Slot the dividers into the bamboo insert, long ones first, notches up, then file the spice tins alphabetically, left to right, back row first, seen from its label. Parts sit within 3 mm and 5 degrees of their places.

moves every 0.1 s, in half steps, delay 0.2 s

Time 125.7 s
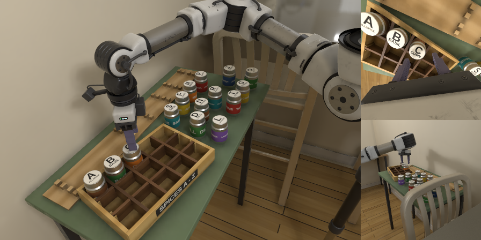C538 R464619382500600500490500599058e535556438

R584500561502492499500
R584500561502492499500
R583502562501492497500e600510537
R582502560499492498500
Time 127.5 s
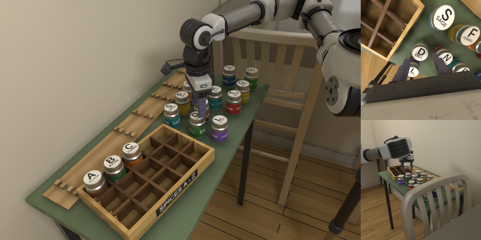C538 R507621414500600501477499597058e587559456

R493536497
R497538499500500500476
R500530500
R499518498
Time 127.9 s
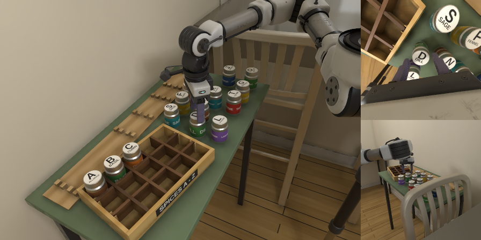C538 R506627413500600501477499597058e585561456

R499510498
hold
hold
R500492500
R500474500
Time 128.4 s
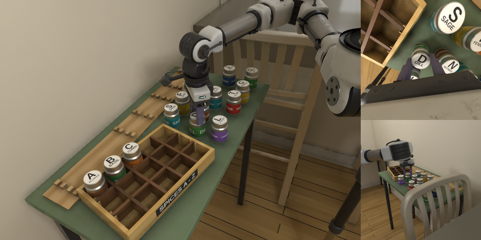C538 R506630413500600501477499597043e585563457

R500440500
R499412498
R491402494500504500500
R477406486500506500500
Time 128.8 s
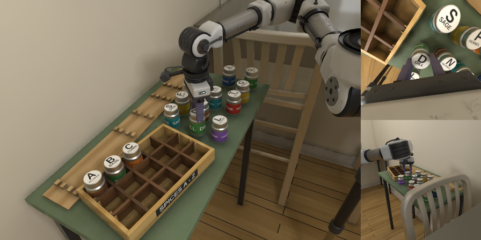C538 R505624413500600501477499597043e585560456

R451426469499508498500
R428450455499510498500
R411474444500510500500
R407490440501510502500
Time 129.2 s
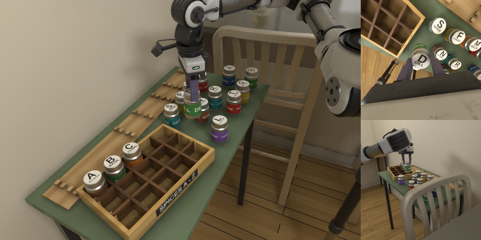C538 R500605410500600501480499598043e580550453

R409500444499510503500
R416504448498510501500e409504467
R432510458e426510471
R447514467501504502500
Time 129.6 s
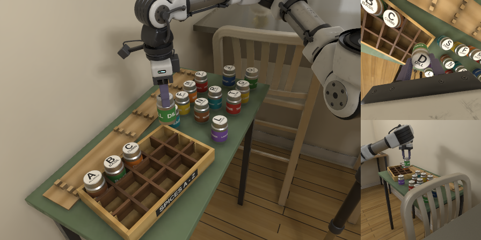C538 R482602398501600501488499599043e558546447

R468516482
R483514492
hold
hold
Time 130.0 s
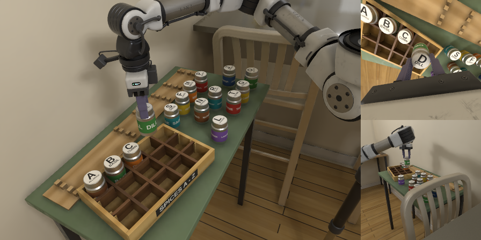C538 R470604391500600501491499600043e546548441

hold
hold
hold
R501514502
R501528502
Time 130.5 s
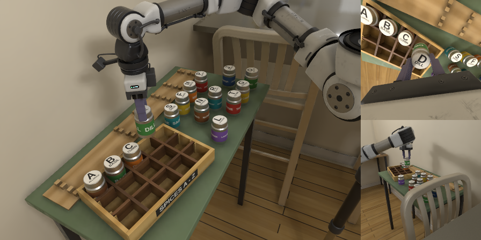C538 R469605391500600501491499600043e545548441

R499542503
R499550503
R501548502
R500542500
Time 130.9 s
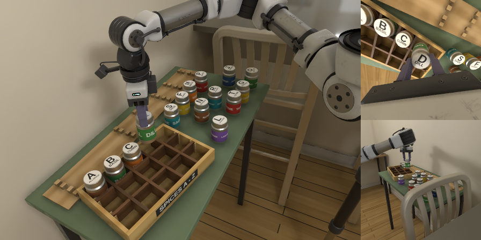C538 R470612391500600501491499600043e545550442

R500538500
R500538500
R500536500
R499534498
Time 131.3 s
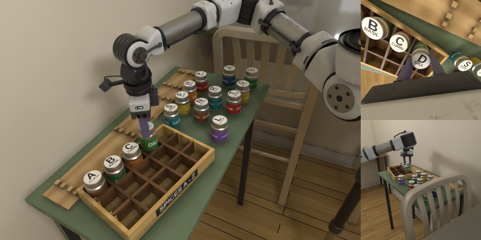C538 R470621392500600501491499600043e544555443

R499526498
R500516500500500500515
hold
R500502500
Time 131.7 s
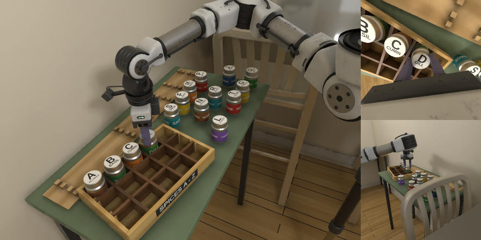C538 R469627391500600501491499600043e543558444

hold
hold
hold
R500486500
R502470503
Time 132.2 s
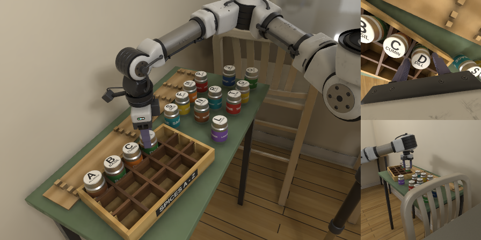C538 R470628391500600501491499600058e543558444

R509454518500498500500
R519448538500496500500
R532460567500488500500
R542478591500482500500
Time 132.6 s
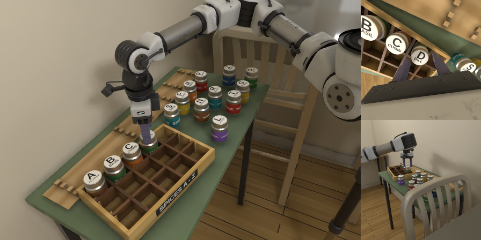C538 R470623393500600501491499600058e545556444

R548494604500478500500
R548500604499478498500
R550500603499478498500
R547500603500478500500
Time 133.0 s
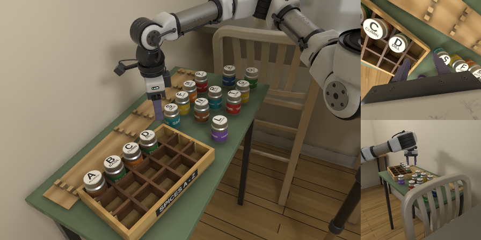C538 R478617410499600501480499598058e560554450

R547502598502480499500
R543506589502482499500
R535512572500488500500
R525518555500494500500
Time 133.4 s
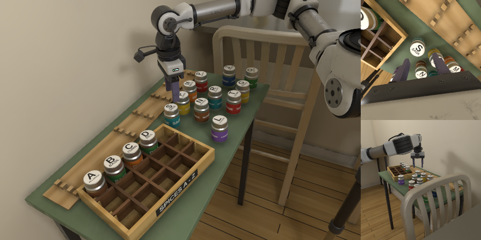C538 R488617431500600500464500593058e576557455

R514520534
R507516515
R503510505
hold
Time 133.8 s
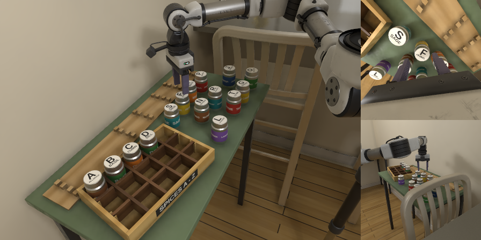C538 R493620443500600500459500591058e584560456

hold
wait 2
R497512499
R497524499
R497536499
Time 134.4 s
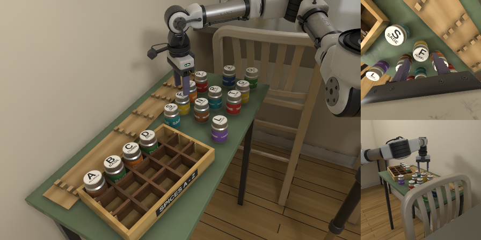C538 R494621444500600501459499591058e584561456

R500538500500498500476
R500530500
R500518500500500500500
R500508500
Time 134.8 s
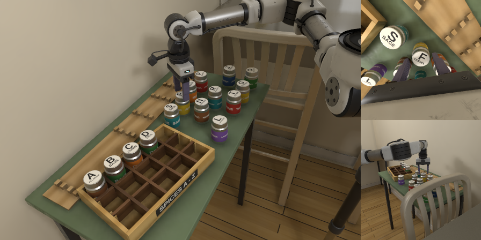C538 R493628444500600501459500591058e583564457

R500506500
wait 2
R500492500
R500474500e502492499
R500440500e502478496
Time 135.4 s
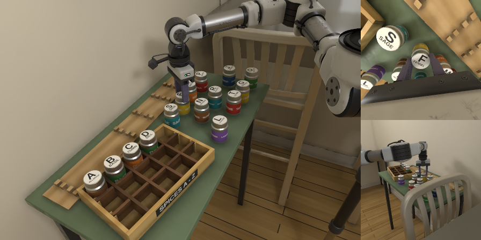C538 R493630444500600501458499591043e583564457

R501412497500502500500
R497400488500508500500
R490404473500514500500
R480426444500518500500
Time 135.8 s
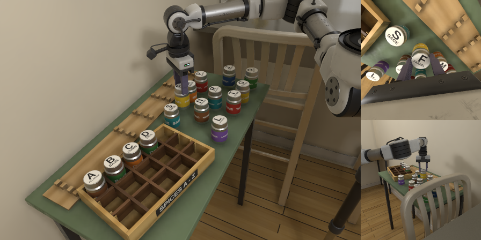C538 R493619444500600501459499591043e583560456

R470452417500522500500
R464476400500524500500
R464490396500524500500
R465500397498522501500
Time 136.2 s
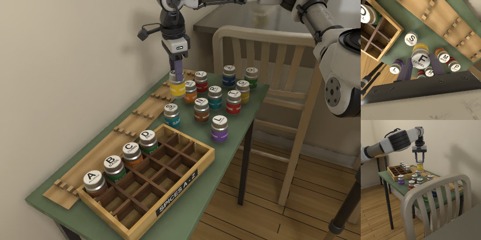C538 R490603433500600501471499596043e578550453

R467504408498518501500e435516491
R473508422498514501500e442526494
R480514442e455518492
R488516465500504500500
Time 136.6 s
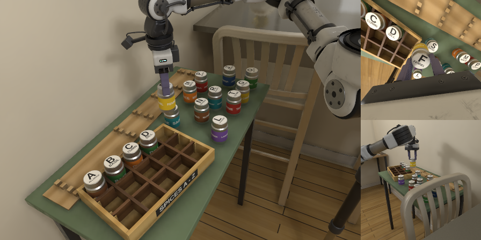C538 R482602412500600501486499599043e565548450

R494514483
R497508495
hold
R500500500
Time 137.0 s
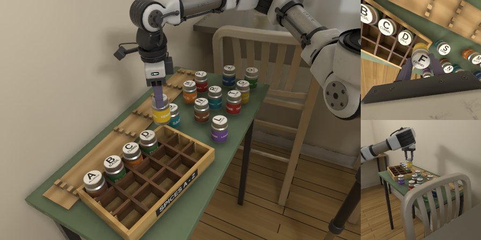C538 R480605403500600500491500600043e558550448

hold
hold
R500512500
R500526500
R498542501
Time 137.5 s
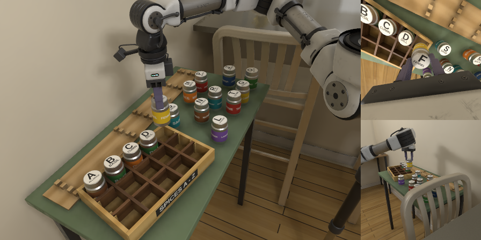C538 R479606403500600500490500600043e558550448

R500550500
R500548500
R500542500
R500538500
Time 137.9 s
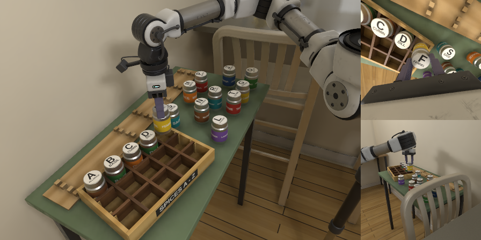C538 R479615403500600500490500600043e558554449

R500538500
R500536500
R500532500
R500524500
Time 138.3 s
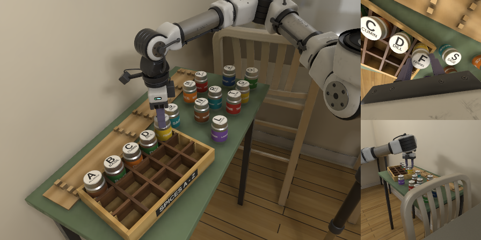C538 R479623403500600500490500600043e557558450

R500516500500500500515
R500508500
hold
hold
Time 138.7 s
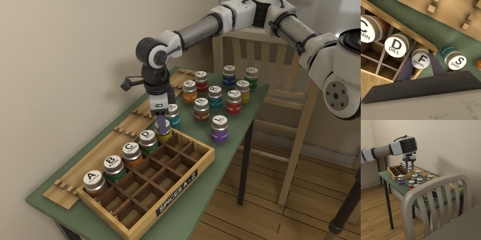C538 R479628403500600500490500600043e556560451

hold
hold
hold
hold
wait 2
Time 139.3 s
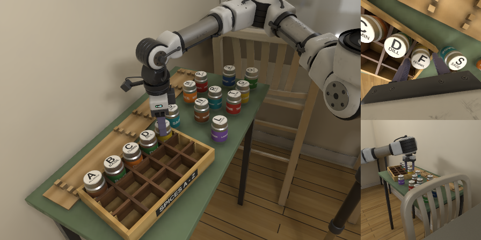C538 R479628403500600500490500600058e556561451

R500486500
R501472502
R514456510
R531450523
R554460542500502500500
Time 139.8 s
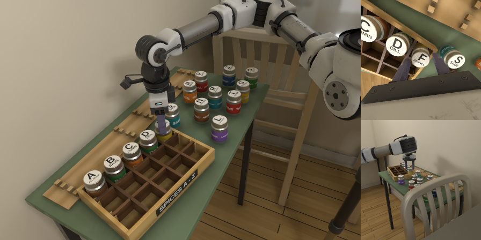C538 R479625403500600500490500600058e557559451

R573478558500504500500
R585490565500504500500
R588496566502506499500
R589500567501506497500
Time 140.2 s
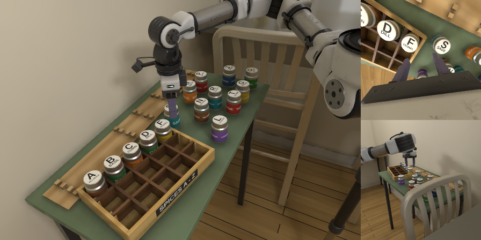C538 R490617411500600500492500600058e570555453

R587502568501506497500e610514503
R587500568
R588500566500504500500
R588500566500506500500
